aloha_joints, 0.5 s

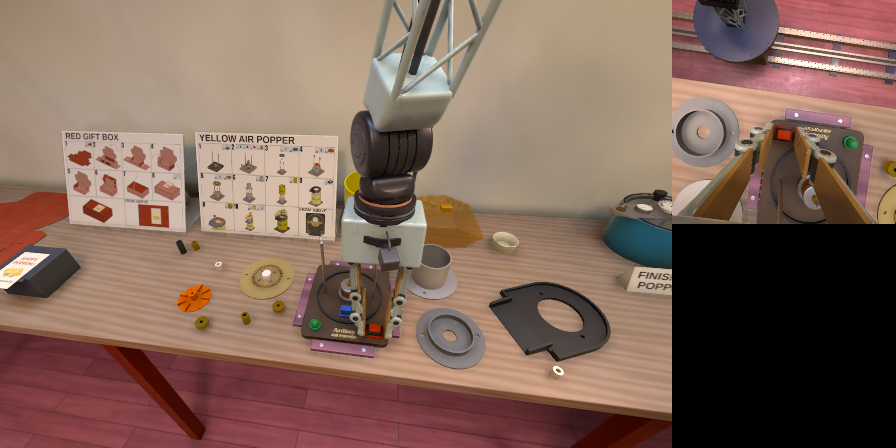R joints -31 38 120 9 29 -156, 538 340 45, -14 0 -99, 0 100 0, 37. Torso joints 52. Base. Camera 202 349 545, 77 13 -62, 14 -99 -3
[-0.548, 0.665, 2.099, 0.153, 0.504, -2.729, 0.21, 0.052, 0.000, 0.000, 0.000]

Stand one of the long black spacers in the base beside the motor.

[-0.548, 0.622, 2.095, 0.144, 0.546, -2.719, 0.21, 0.052, 0.000, 0.000, 0.000]
